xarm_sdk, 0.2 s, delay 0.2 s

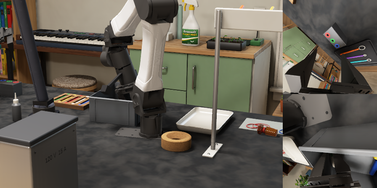R 164 -224 26, 6 -33 -94, 11 94 -32, 12. L 334 311 127, 43 -12 -89, -36 88 -29, 75. Camera -1181 -570 480, 94 22 -27, 23 -97 0
right.set_servo_cartesian([164.5, -223.9, 26.3, -161.4, 5.4, 174.9])
right.set_gripper_position(132)
left.set_servo_cartesian([333.7, 310.8, 127.5, -161.9, 19.8, -151.4])
left.set_gripper_position(850)

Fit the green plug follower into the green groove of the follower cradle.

right.set_servo_cartesian([178.0, -192.4, 80.5, -167.0, 6.2, 175.0])
right.set_gripper_position(99)
